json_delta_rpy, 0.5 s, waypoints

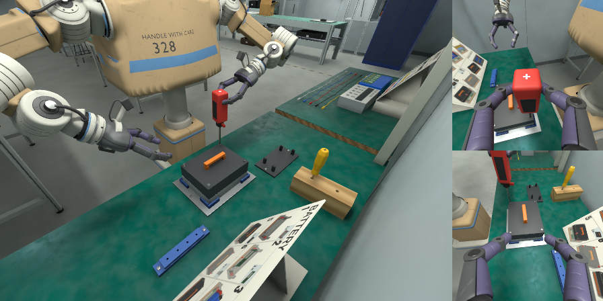R 331 -251 252, 11 76 -64, 99 -14 0, 57, tips 0 -36 146, 0 37 147. L 279 15 288, -15 -88 -46, -98 17 -1, 35, tips 0 26 145, 0 -25 146. Base. Camera 738 -422 578, -55 55 -63, 70 71 2

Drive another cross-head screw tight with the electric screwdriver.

{"right": {"position": {"x": 0.1, "y": 0.0, "z": 0.0}, "index": {"index_x": 0.0, "index_y": 0.2, "index_z": 0.0}}, "left": {"position": {"x": -0.7, "y": 0.4, "z": -4.4}, "rotation": {"roll": 0.5, "pitch": 0.0, "yaw": 0.0}, "grip": 0.16, "thumb": {"thumb_x": 0.0, "thumb_y": -30.2, "thumb_z": -12.7}, "index": {"index_x": 0.0, "index_y": 42.1, "index_z": -21.8}}}
